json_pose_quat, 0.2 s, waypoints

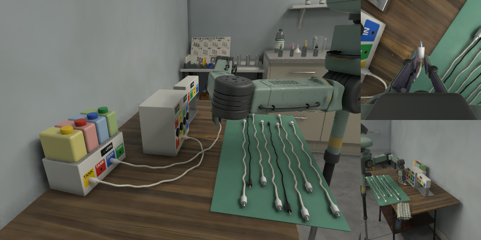R 512 -339 830, 3 -20 -98, -98 -20 1, 15. Base. Camera 759 629 1229, -8 -92 -37, -99 10 -4
{"arm": {"position": [0.512, -0.339, 0.830], "rotation": [0.069, 0.772, -0.627, 0.078], "gripper": 0.015}, "base": [0.000, 0.000, 0.000]}

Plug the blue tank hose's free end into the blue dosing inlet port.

{"arm": {"position": [0.521, -0.341, 0.834], "rotation": [0.063, 0.819, -0.565, 0.083], "gripper": 0.000}}
